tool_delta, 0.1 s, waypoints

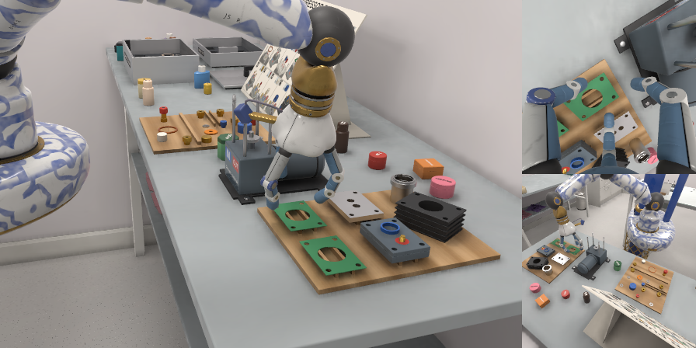R 59 356 763, -10 96 26, 65 -14 75, 71, tips 0 -44 146, 38 22 147, -38 22 147. Base. Camera 406, 1 40 92, 100 -3 0

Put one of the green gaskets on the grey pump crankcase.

R496498514500500500500t500498500i500500500m500500500
